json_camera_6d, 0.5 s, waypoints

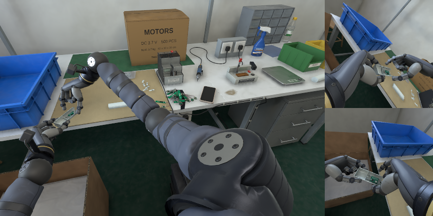R -359 4 670, -14 95 27, -94 -21 25, 33, tips 16 15 124, 15 83 126, 6 44 74, -10 41 66, -21 39 60. L -377 50 632, 30 -46 83, 95 20 -23, 17, tips 15 -24 124, 15 -67 125, 6 -45 63, -10 -43 56, -22 -42 51. Camera 578, 0 -76 -65
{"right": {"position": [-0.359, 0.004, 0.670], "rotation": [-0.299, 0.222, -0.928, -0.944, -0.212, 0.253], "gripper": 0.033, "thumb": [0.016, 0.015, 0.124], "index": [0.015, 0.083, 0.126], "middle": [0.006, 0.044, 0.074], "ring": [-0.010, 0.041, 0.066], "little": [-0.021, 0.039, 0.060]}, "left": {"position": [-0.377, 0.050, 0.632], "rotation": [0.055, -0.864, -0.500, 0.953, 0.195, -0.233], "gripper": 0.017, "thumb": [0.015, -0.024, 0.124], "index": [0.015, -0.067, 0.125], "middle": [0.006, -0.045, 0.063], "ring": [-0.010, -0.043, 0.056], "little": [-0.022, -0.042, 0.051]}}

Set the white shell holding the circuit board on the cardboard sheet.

{"right": {"position": [-0.360, 0.011, 0.672], "rotation": [-0.305, 0.224, -0.926, -0.942, -0.211, 0.260], "gripper": 0.034, "thumb": [0.015, 0.014, 0.125], "index": [0.015, 0.081, 0.125], "middle": [0.006, 0.044, 0.074], "ring": [-0.010, 0.040, 0.066], "little": [-0.022, 0.039, 0.060]}, "left": {"position": [-0.377, 0.050, 0.632], "rotation": [0.054, -0.865, -0.499, 0.953, 0.193, -0.232], "gripper": 0.003, "thumb": [0.016, -0.041, 0.119], "index": [0.018, -0.049, 0.120], "middle": [0.006, -0.045, 0.063], "ring": [-0.010, -0.043, 0.056], "little": [-0.021, -0.041, 0.051]}}
